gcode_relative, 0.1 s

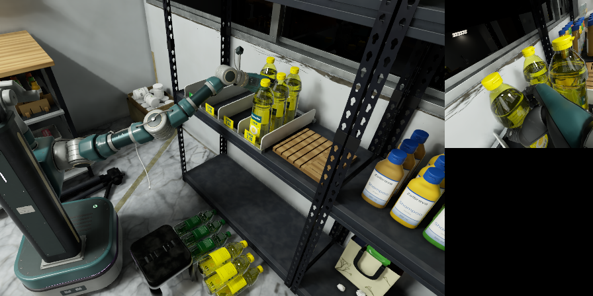R 117 -965 816, 61 -63 -48, -71 -70 1, 60, tips 16 11 124, 21 86 125, 4 87 125, -12 83 121, -27 83 109. Base. Camera -890 -469 1360, 74 -22 -64, -28 -96 1

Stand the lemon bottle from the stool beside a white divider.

G91 G1 X0.6 Y-0.2 Z2.3 A0.1 B0.0 C0.3 S45.3
